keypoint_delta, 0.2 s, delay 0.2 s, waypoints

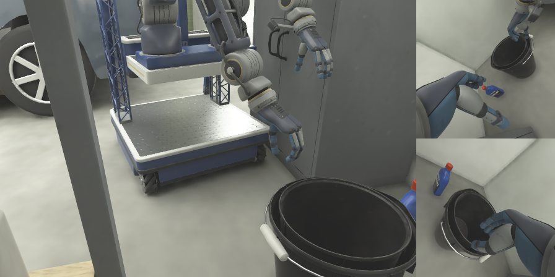R 167 332 613, 3 100 -2, 78 -3 -62, 30, tips 12 18 105, 18 61 106, 3 61 105, -10 61 102. L 286 208 866, 0 100 0, -43 0 90, 81, tips 13 10 103, 18 -89 104, 3 -89 105, -11 -90 102. Camera 711, -1 43 90, 100 2 0

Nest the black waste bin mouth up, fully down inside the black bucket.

R500496500461502531540499468t500471498i500527499m500529500r500529500 L500500500
